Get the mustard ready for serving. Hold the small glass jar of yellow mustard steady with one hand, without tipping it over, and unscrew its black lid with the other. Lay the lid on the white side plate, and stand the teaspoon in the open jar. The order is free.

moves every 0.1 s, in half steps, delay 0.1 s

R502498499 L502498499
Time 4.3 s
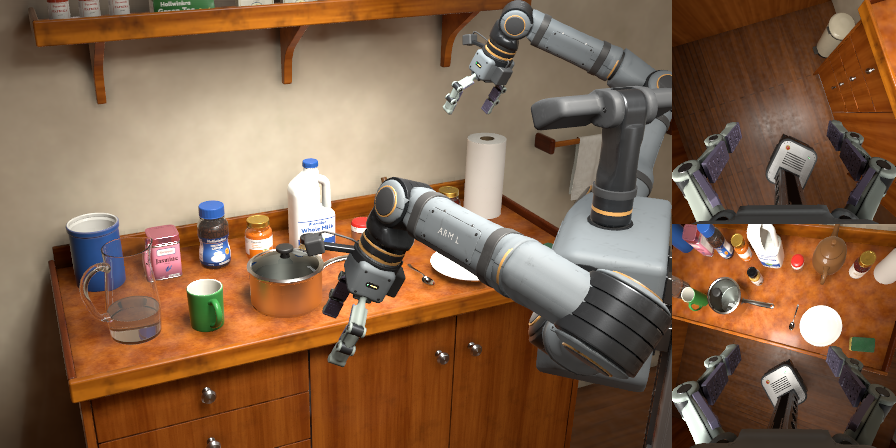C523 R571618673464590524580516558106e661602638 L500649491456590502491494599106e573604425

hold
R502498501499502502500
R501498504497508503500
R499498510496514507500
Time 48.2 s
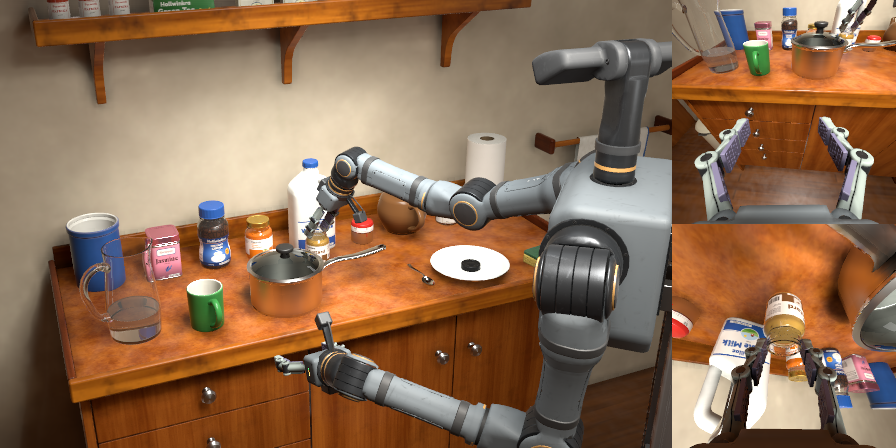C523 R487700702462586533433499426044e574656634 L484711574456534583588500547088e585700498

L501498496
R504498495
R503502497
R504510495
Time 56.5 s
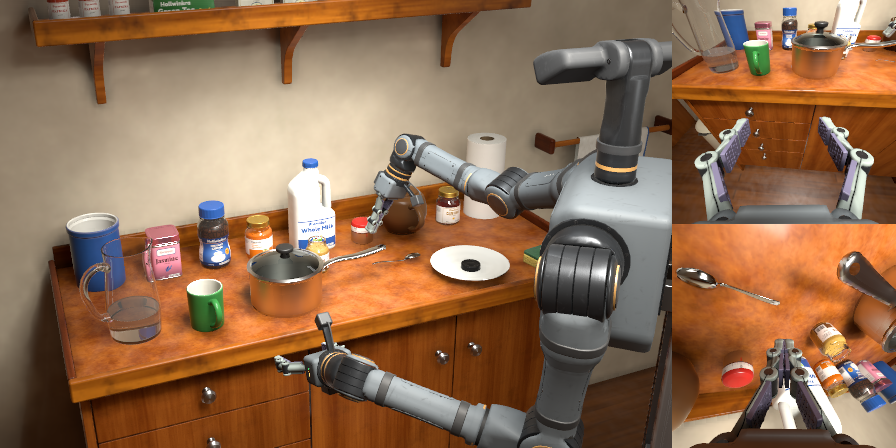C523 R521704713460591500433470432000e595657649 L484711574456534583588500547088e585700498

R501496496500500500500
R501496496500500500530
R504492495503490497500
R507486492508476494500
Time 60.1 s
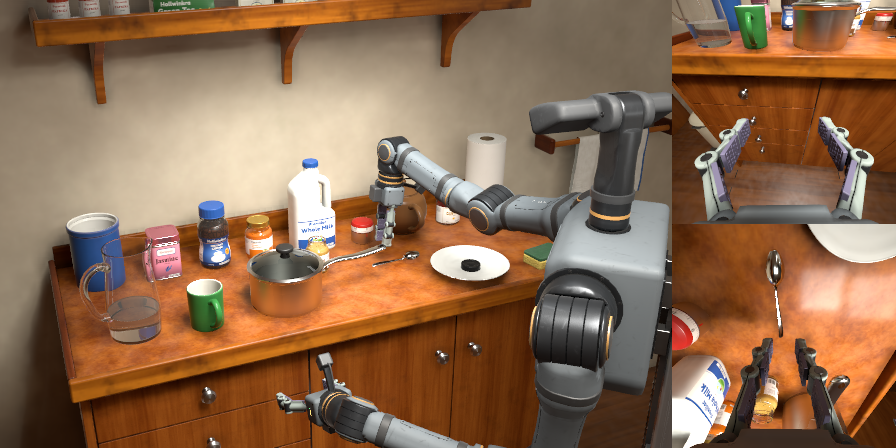C523 R528711708490599496536500407030e585668648 L484734574456534583588500547088e585722498

R503520497e496528501 Le497536503
hold
R504496495
hold
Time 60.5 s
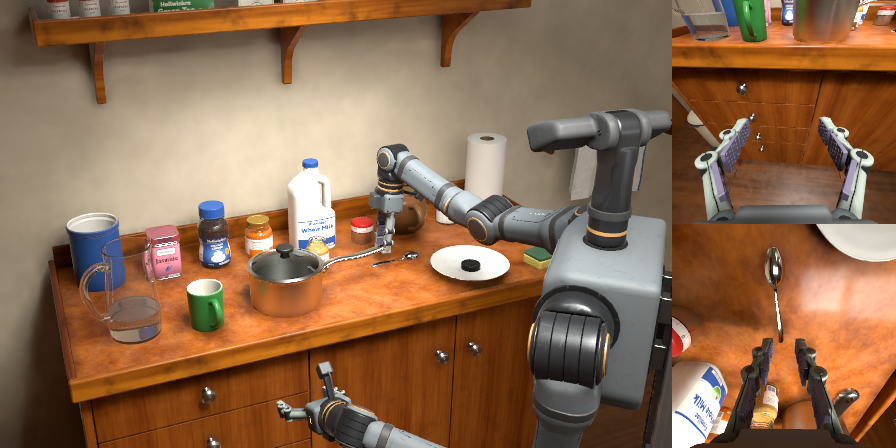C523 R528714708490599496536500407030e585672648 L484737574456534583588500547088e585726498

hold
L501500498
L501500498
R501506498
R502516501500498500495
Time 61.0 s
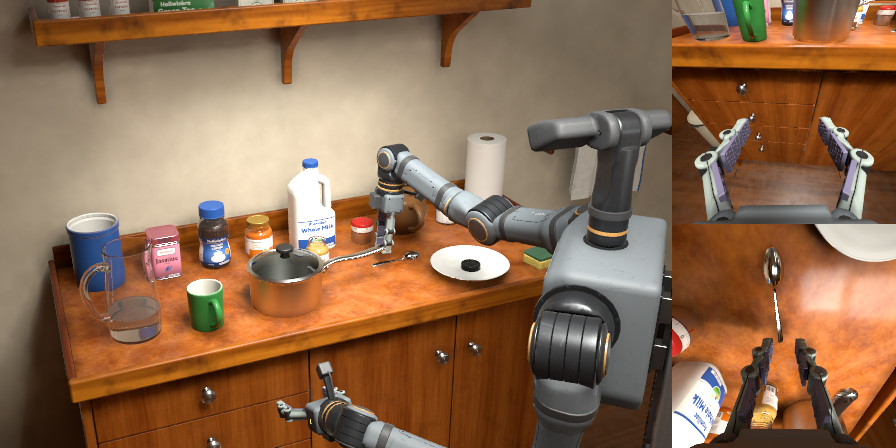C523 R528715708490599496536500407030e585672648 L484737574456534583588500547088e585726498

R501534502500496500500
R503548505500496500500
R501550504500496500500
R501542502
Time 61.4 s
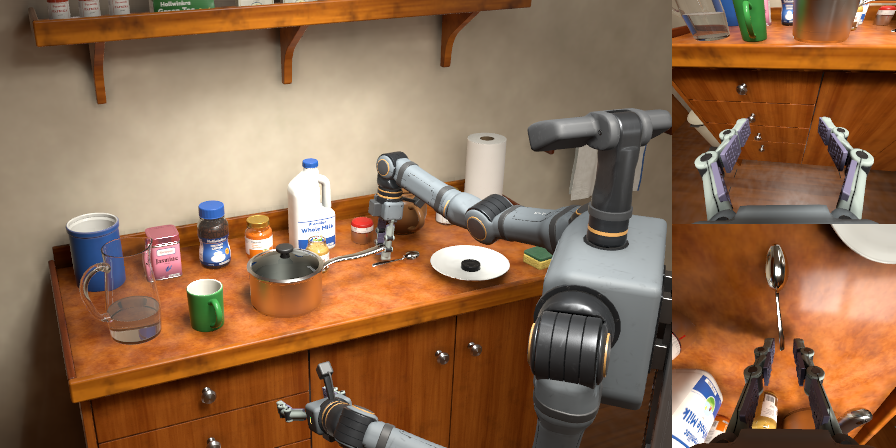C523 R528723709491599495538499408025e584671648 L484737574456535583588500547088e585726498

R502526501502498501500
R503514497
R503506497502500501475
hold
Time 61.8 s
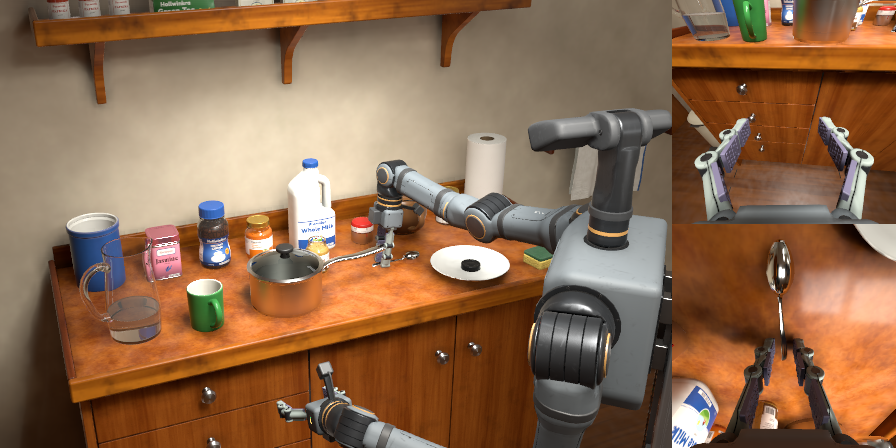C523 R528725710490599496539500408025e584671648 L484737574456534583588500547088e585726498

hold
R503506497
hold
hold
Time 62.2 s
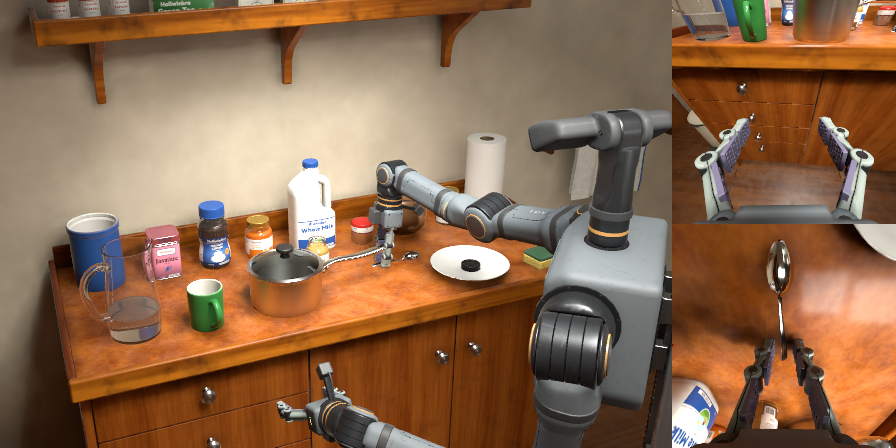C523 R528725710490599496538500408024e584671648 L484737574456534583588500547088e585726498

hold
hold
hold
hold
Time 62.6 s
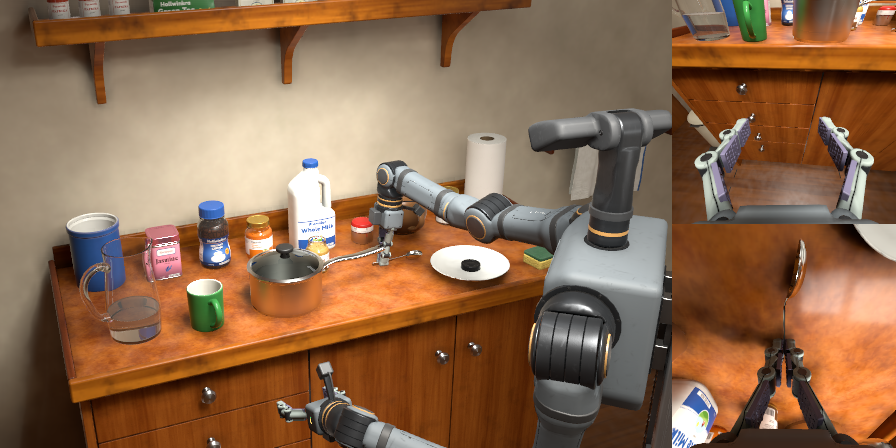C523 R528726710490599496538500408002e584671648 L484737574456534583588500547088e585726498

hold
hold
R501496496
R501488496
R501468498
